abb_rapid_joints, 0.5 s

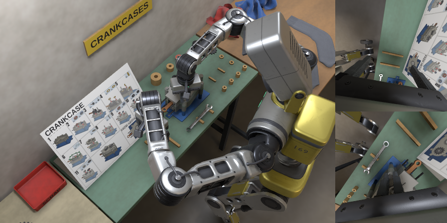R joints 96 14 -93 96 96 -88 -51, 404 6 127, 0 0 -100, 73 68 0, 12. L joints 122 56 -112 110 108 -88 130, 407 247 192, 0 0 -100, 98 -19 0, 110. Torso joints 379. Base. Camera 40 769 1282, 28 -48 -83, -87 -50 0
T_ROB_R: MoveAbsJ [95.9,14.2,-92.6,95.8,95.5,-88.3,-51.5], vmax, fine, tool0;
T_ROB_R: g_MoveTo 11.9;
T_ROB_L: MoveAbsJ [121.7,55.8,-112.2,110.2,107.7,-88.3,129.6], vmax, fine, tool0;
T_ROB_L: g_MoveTo 110.0;
Set_torso [379.5];
Set_base [0.0,0.0,0.0];

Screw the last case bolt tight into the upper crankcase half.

T_ROB_R: MoveAbsJ [97.3,14.1,-94.8,95.9,96.7,-86.3,9.3], vmax, fine, tool0;
T_ROB_R: g_MoveTo 6.9;
T_ROB_L: MoveAbsJ [121.4,55.8,-112.4,110.3,107.4,-88.0,129.7], vmax, fine, tool0;
Set_torso [382.2];
Set_base [-0.1,0.0,0.0];
